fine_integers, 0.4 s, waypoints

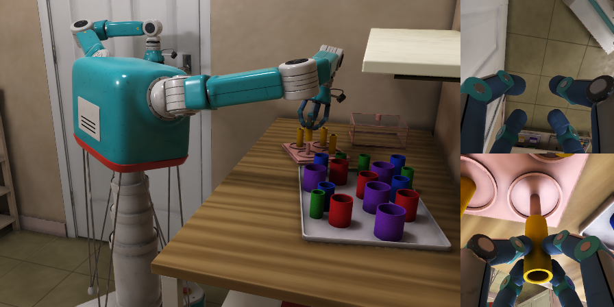R 450 -380 113, -28 3 -96, -82 -52 22, 18, tips 0 -15 122, 15 0 122, 0 16 122, -16 0 122. L 302 385 161, -1 0 -100, 0 -100 0, 31, tips 0 23 123, 22 0 123, 0 -22 123, -22 0 123. Base. Camera -526 -1282 474, 56 76 -33, 81 -59 1
44983,-37993,11272,26182,-14737,-3954,1758,0,-1477,12228,1469,0,12248,0,1621,12209,-1586,0,12228,30229,38465,16130,-31392,11,90,3141,0,2262,12290,2221,0,12292,0,-2219,12292,-2219,0,12293,0,0,0

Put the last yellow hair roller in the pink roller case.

45167,-38029,8537,26184,-14734,-3952,305,0,-710,11852,421,-100,11749,0,726,11826,-630,-100,11847,30201,38467,16135,-31392,11,94,3189,0,2274,12291,2306,0,12263,0,-2305,12263,-2304,0,12264,0,-1,0
